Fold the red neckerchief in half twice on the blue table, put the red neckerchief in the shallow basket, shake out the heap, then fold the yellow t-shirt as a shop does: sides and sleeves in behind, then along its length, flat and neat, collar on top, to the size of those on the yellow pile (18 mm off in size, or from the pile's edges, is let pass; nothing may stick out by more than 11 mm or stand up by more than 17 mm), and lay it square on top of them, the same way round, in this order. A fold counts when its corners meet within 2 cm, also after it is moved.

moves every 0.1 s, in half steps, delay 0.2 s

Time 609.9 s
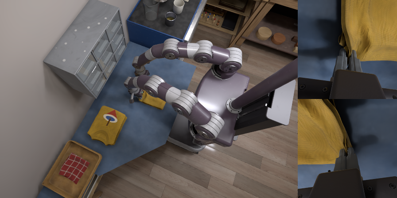C570 R495791392519598489410522538005e533685390 L486791360522597494590477463008e511683336

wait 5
R502496499 L502496499
R504488498 L504488498
R505480497 L505480497
R507474497 L507474497
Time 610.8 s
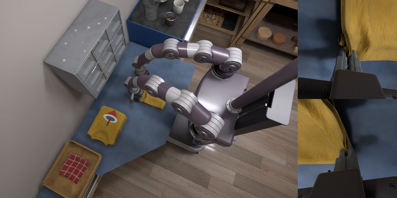C570 R496789392519598489410521538005e533684390 L486789360522597494590477463008e511682336

R507470497 L507472497
R507474497 L507474497
R507480497 L505480497
R504488498 L504488498
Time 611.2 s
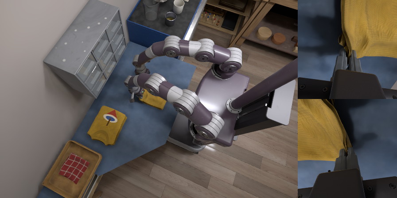C570 R497784392519598489410521538005e534678390 L488785360522597494590477463008e512677335

hold
hold
hold
hold
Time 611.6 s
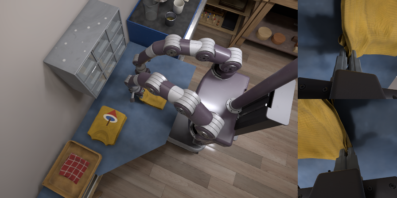C570 R497783392519598489410522538005e534677390 L488783360522597493590477463008e512675335

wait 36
R507484497502500508500 L505486497506500508500
R515470493504502518500 L511474495511500515500
R520458491505502524500 L516464492514500520500
R522452490505502526500 L516460492515500524500
R520452491506500528500 L515458495515502524500
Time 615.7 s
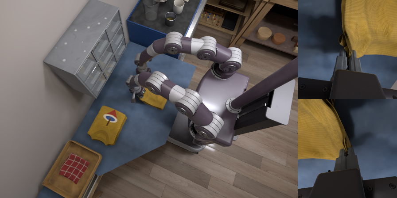C570 R499778391507599491408510539005e537666389 L489779359513599500592488461008e515666333

R518454492507500530500 L514460496515502524500
R518456492509502529500 L513462494514500526500
R518458492510502526500 L513464494513500527500
R516458492513500527500 L511464495513500527500
